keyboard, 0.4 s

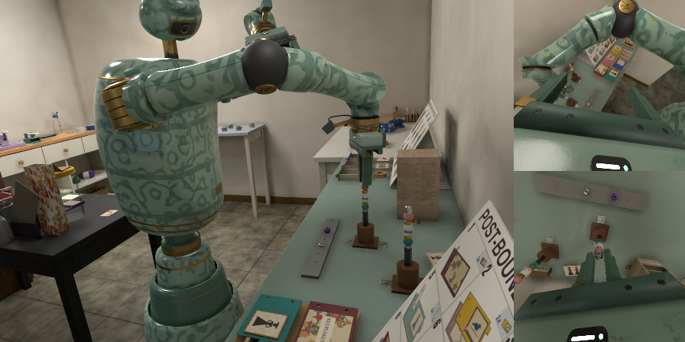R 237 276 816, -2 100 1, -1 -1 100, 18. L 46 -18 882, 11 56 -82, -99 15 -3, 110. Base. Camera 1232, -3 27 96, 99 11 0

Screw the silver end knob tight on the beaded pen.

R> e2 x9
